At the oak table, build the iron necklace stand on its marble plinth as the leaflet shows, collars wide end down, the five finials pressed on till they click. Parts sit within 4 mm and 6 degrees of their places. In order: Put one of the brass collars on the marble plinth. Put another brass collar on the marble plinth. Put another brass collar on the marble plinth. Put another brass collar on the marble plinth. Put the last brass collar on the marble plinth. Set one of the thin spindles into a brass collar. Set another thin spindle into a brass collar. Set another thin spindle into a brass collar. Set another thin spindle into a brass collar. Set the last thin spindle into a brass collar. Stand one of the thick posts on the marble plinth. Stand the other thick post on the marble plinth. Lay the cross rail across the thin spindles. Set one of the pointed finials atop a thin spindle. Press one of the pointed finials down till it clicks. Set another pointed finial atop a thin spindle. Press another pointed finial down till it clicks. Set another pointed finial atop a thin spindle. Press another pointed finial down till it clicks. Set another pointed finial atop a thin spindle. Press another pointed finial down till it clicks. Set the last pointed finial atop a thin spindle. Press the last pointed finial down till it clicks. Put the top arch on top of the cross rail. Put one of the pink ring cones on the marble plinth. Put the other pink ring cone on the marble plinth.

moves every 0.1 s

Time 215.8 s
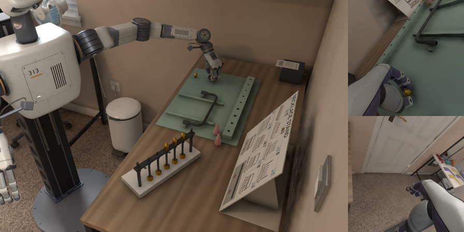C539 R392664386500600500539500408096t515488623i521606624m504606625r487607622l472604602e306638384 L550719604500600500440500580010t515467624i524442625m507442625r490460566l479460560e460655615

Lt500501500i500505500m499500500
Lt499500500i500502500m499501500
Lt500495499i499501499m500503499r500500499l500500499
Lt500494499m500503499r500500497l500500497
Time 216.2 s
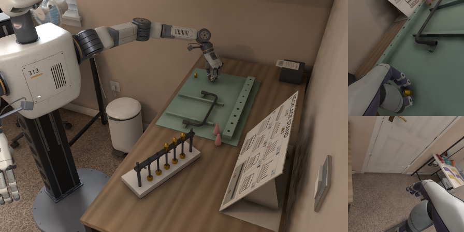C539 R392664386500600500539500408096t515488623i521606624m504606625r487607622l472604602e306638384 L550719604500600500440500580009t515467624i524444625m506443626r490460565l479460559e460655615

Lt501494499m500503499
Li500502500r500500497
Lr500499498l500500498
Li500503499r500499498
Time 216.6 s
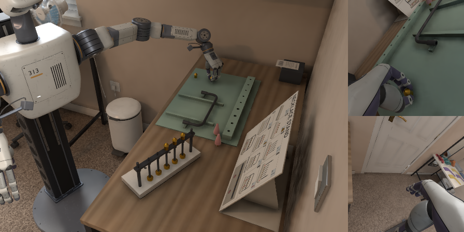C539 R392664386500600500539500408096t515488623i521606624m504606625r487607622l472604602e306638384 L550719604500600500440500580008t515467624i524443626m506443626r490459562l479460556e460655615

hold
L500501500
L500495499
L499485498
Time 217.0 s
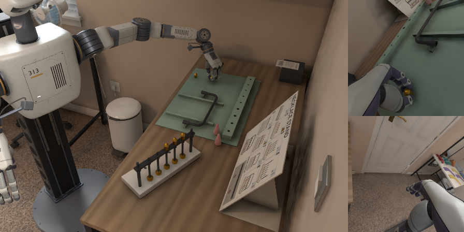C539 R392664386500600500539500408096t515488623i521606624m504606625r487607622l472604602e306638384 L550718603500600500440500580008t515467625i524444625m506443626r490459561l478460555e460655615

L496475489
L490471474
L484473459
L480479450500499500500
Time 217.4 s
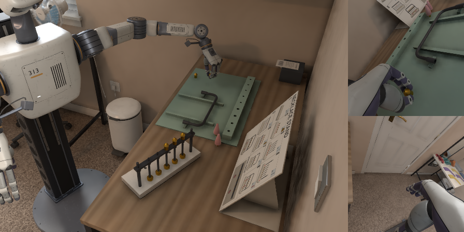C539 R392664386500600500539500408096t515488623i521606624m504606625r487607622l472604602e306638384 L546707593500600501439500580008t515467625i524444625m506443626r490459561l478460555e454655619

L478484445
L478487444t501494498r500499499l500499499e487501506
L478488444499499500500m500503498e494500503
L479487444r500499498e498499501
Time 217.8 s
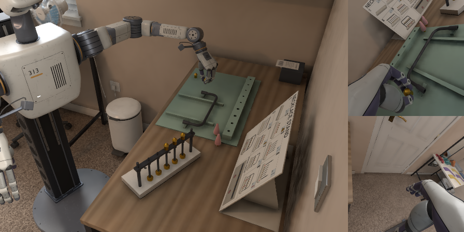C539 R392664386500600500539500408096t515488623i521606624m504606625r487607622l472604602e306638384 L538702571500600500438500579008t516466624i524444625m506443625r490458560l478459555e449654621

L478488444500499500500i499503499l501500499e502495500
L478487443m500503499e506495498
L478488444500499500500
L479487444
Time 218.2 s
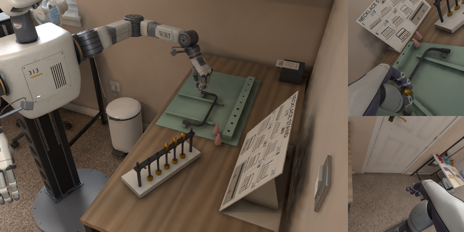C539 R392664386500600500539500408096t515488623i521606624m504606625r487607622l472604602e306638384 L529698550501600501437500578008t516466624i524444625m506443625r490458559l479459554e451652621

L478488445499499501500
L478487444
L479487444e525491486
L479487444500499500500t500495499
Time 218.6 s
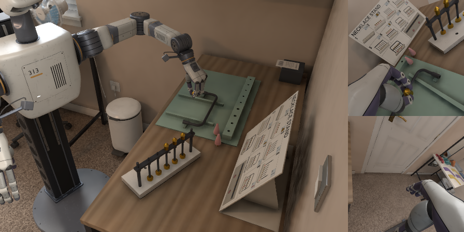C539 R392664386499600500539500408096t515488623i521606624m504606625r487607622l472604602e306638384 L521693528500600500437500578008t516466624i524444625m506443625r490458559l479460554e459648617

L479487445t500496499i499502499r500500501
L478487444500499500500l500500501
L478487444
L478488444499499500500i500502500m500502499
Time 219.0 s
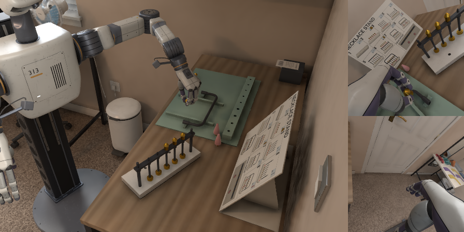C539 R392664386499600500539500408096t515488623i521606624m504606625r487607622l472604602e306638384 L513688507500600501436500577008t515467624i523443625m506443625r490458560l479460554e472642607

L478488445
L478488445
L478487444500499500500e533477449
L478487444e530475445
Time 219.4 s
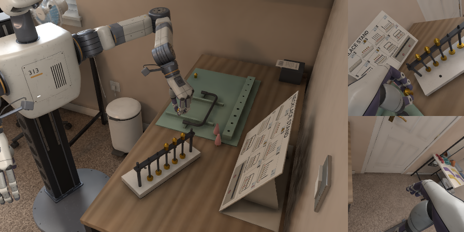C539 R392664386499600500539500408096t515488623i521606624m504606625r487607622l472604602e306638384 L504683486500600500435500576008t515467624i524443626m507443625r490458560l479459555e485634591

L479486444500499500500e525473443
L478487445
L478487444499499500500
L478487444
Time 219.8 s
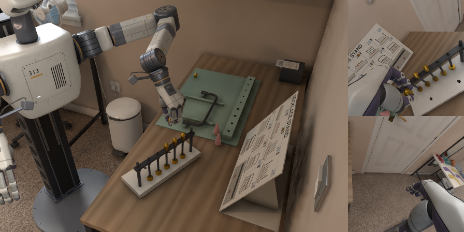C539 R392664386499600500539500408096t515488623i521606624m504606625r487607622l472604602e307638383 L496678465500600500434500575008t515467624i524443626m507443625r490458560l479459555e494625568

L479489444500499500500
L478490444500499500500e503482436
L480500450
L483514458
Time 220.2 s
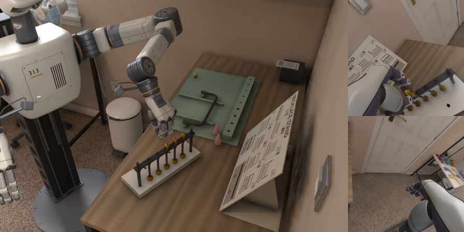C539 R392664386499600500539500408096t515488623i521606624m504606625r487607622l472604602e307638383 L488676444500600501433500574008t515467624i524443626m507443625r490458560l479459555e495619545

L489525473
L495526486t501495499i499503499m500503499
L499518496
hold
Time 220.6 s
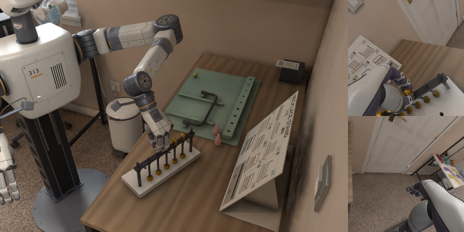C539 R392664386499600500539500408096t515488623i521606624m504606625r487607622l472604602e306638384 L486685439500600500433500574008t516467624i524443626m507443625r490458560l479459555e496623536

Li500502499
hold
L500500500
L500501500500499500500
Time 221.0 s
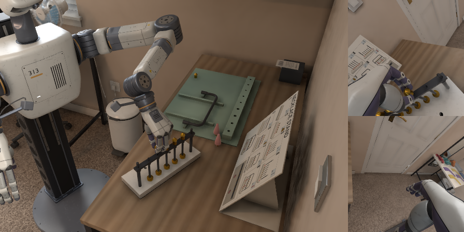C539 R392664386500600500539500408096t515488623i521606624m504606625r487607622l472604602e306638384 L486685439500600500433500574008t516466624i524443625m507443625r490458560l479459555e496623536

L500502500
L500504500
L500505500
L500506500
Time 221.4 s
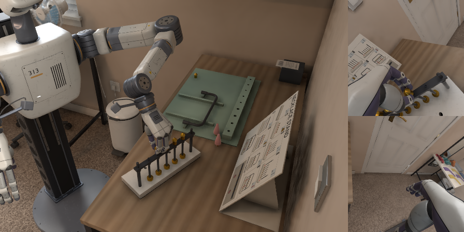C539 R392664386500600500539500408096t515488623i521606624m504606625r487607622l472604602e306638384 L486686439500600500433500574008t516466624i524443625m507443625r490458560l479459555e496624536

L500506500
L500506500
L500505500
L500505500
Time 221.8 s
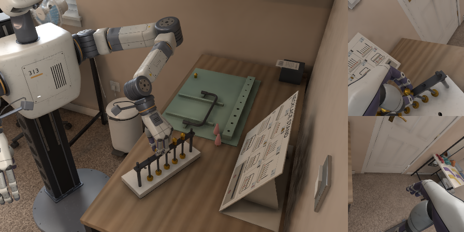C539 R392664386500600500539500408096t515488623i521606624m504606625r487607622l472604602e306638384 L486688439500600500433500574008t516466624i524443625m507443625r490458560l479459555e496625535

hold
hold
L500500500
hold
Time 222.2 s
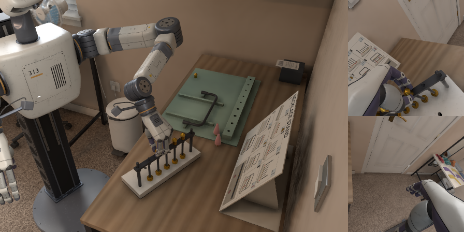C539 R392664386500600500539500408096t515488623i521606624m504606625r487607622l472604602e306638384 L486689439500600500433500574008t516466624i524443625m507443625r490458560l479459555e496625535

hold
Lt500498500i500501500m500501500
Lt499500500i500500501m500501500
Lt500502500i500498500m500498500
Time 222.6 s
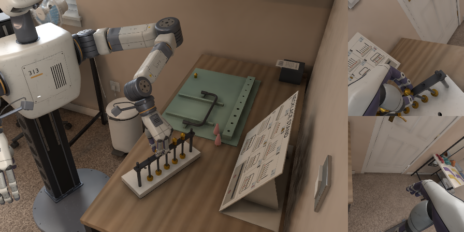C539 R392664386500600500539500408096t515488623i521606624m504606625r487607622l472604602e306638384 L486689439500600500433500574010t516467625i524443626m507443626r490458560l479459555e496625535

Lt500504500i500496500m500496500
Lt500506499i500492499m500492499r500501501l500500501
Lt500504500r500502503l500500502
Lt500501500m500496500r500502503
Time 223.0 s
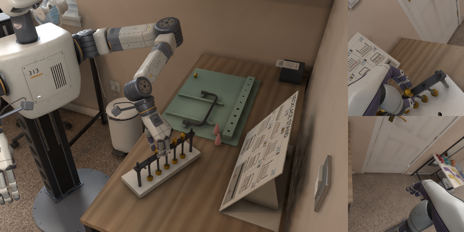C539 R392664386500600500539500408096t515488623i521606624m504606625r487607622l472604602e306638384 L486689439500600500433500574022t515473624i524436625m507435625r491460562l478460556e496625535

Li499499500r500501503l500500502
L500497500e499494500
L500490500r500500502l500500502
L500485500
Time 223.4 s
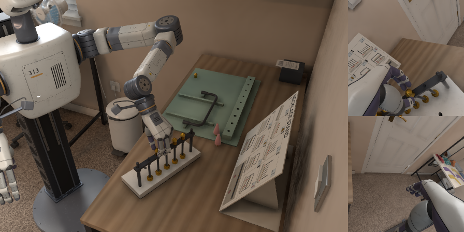C539 R392664386500600500539500408096t515488623i521606624m504606625r487607622l472604602e306638384 L486687439500600500433500574022t516472625i523435625m507435625r491460565l478460558e496623535

L500485502r500500502l501501502
L501488502
hold
hold
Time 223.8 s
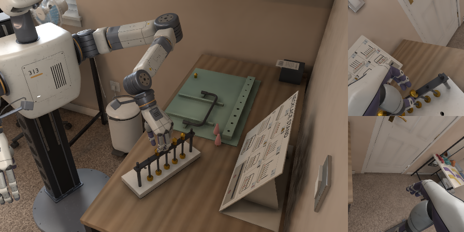C539 R392664386500600500539500408096t515488623i521606624m504606625r487607622l472604602e306638384 L486683439500600500433500574022t516472625i523435625m507435625r491460566l479461560e496622536

hold
L500500500t499495500i500504500m500506500
hold
Lt500495500i500504500m500506500
Lt500495500i500504500m500506500
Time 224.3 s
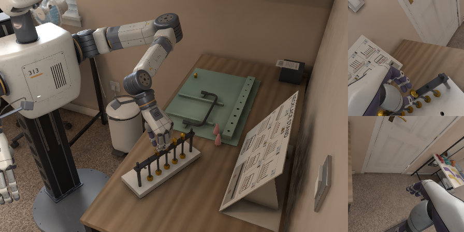C539 R392664386500600500539500408096t515488623i521606624m504606625r487607622l472604602e306638384 L486683439500600500433500574011t515467625i523439625m507441626r491460566l479461560e496622536

Lt500495500i500504500m500506500
Lt500495500i500505500m500506500
Lt500495500i500505500m499506500
Lt500495500i500505500
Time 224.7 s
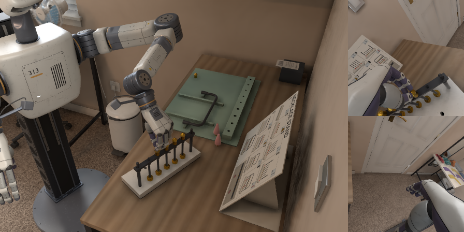C539 R392664386500600500539500408096t515488623i521606624m504606625r487607622l472604602e306638384 L486683439500600500433500574000t515461625i524445625m506448626r491460566l479461560e496622536

L500502500t500495500i500505500
L500505500t500495498i500502499m500502498r499500499
L500508500t500493498i499502499m500503498r500500497l500500498
L500509500i499502499m500505498
